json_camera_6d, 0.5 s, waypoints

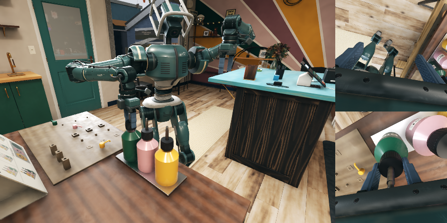R -161 50 711, -1 92 39, 63 31 -72, 45. L 287 -207 810, -1 92 38, -61 30 -74, 110. Base. Camera 1307, 2 -92 -38
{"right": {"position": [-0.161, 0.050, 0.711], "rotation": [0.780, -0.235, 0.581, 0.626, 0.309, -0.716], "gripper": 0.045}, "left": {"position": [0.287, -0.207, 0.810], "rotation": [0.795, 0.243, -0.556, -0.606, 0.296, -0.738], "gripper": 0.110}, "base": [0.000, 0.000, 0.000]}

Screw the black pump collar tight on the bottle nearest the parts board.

{"right": {"position": [-0.161, 0.050, 0.711], "rotation": [0.987, 0.076, -0.145, -0.163, 0.378, -0.911], "gripper": 0.039}, "left": {"position": [0.287, -0.207, 0.809], "rotation": [0.795, 0.243, -0.556, -0.606, 0.297, -0.738], "gripper": 0.110}, "base": [0.000, 0.000, 0.000]}
